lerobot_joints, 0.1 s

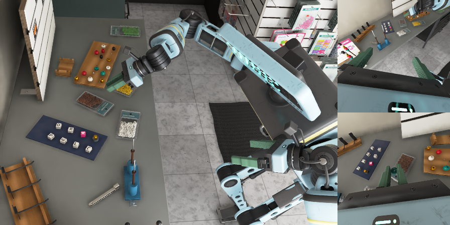R joints 137 58 -91 113 -131 68 67, 661 -294 914, 82 -5 -57, -7 -100 -1, 17. L joints 114 62 -15 142 102 -84 17, 378 191 1072, 60 -62 -50, -79 -53 -30, 110. Torso joints 233. Base. Camera 830 684 1832, -27 -64 -72, -95 28 11
{"right_j1.pos": 137.3, "right_j2.pos": 58.1, "right_j3.pos": -90.9, "right_j4.pos": 113.2, "right_j5.pos": -131.4, "right_j6.pos": 68.1, "right_j7.pos": 67.4, "right_grip.pos": 15, "left_j1.pos": 114.1, "left_j2.pos": 61.6, "left_j3.pos": -14.6, "left_j4.pos": 141.5, "left_j5.pos": 102.5, "left_j6.pos": -84.1, "left_j7.pos": 16.9, "left_grip.pos": 100, "t1.pos": 233.1, "forward.pos": 0.0, "left.pos": 0.0, "turn_left.pos": 0.0}

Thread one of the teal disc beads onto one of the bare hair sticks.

{"right_j1.pos": 138.3, "right_j2.pos": 53.1, "right_j3.pos": -89.7, "right_j4.pos": 115.0, "right_j5.pos": -130.1, "right_j6.pos": 71.9, "right_j7.pos": 70.0, "right_grip.pos": 11, "left_j1.pos": 113.4, "left_j2.pos": 61.8, "left_j3.pos": -14.4, "left_j4.pos": 141.8, "left_j5.pos": 102.3, "left_j6.pos": -83.8, "left_j7.pos": 16.7, "left_grip.pos": 100, "t1.pos": 234.8, "forward.pos": 0.2, "left.pos": -0.1, "turn_left.pos": 0.0}
